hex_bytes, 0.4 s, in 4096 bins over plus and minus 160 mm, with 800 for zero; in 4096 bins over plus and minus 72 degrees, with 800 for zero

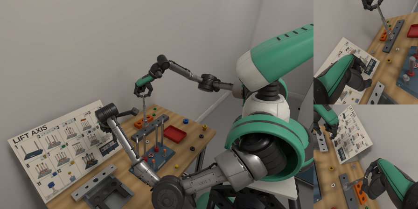R -69 464 846, 1 100 1, -100 1 3, 0, tips 17 36 106, 19 55 108, 6 45 63, -10 43 56, -22 41 51. L -185 536 613, 1 100 0, 31 0 -95, 19, tips 15 -23 124, 15 -70 125, 6 -43 74, -10 -40 66, -22 -39 60. Base. Camera 1498, 1 51 86, 100 -1 0

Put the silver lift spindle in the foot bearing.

B067A87F6800800800FFB800800800800800800800800800800800800800800800800800800800800800CF5800800800800800800800800800800800800800800800800800800
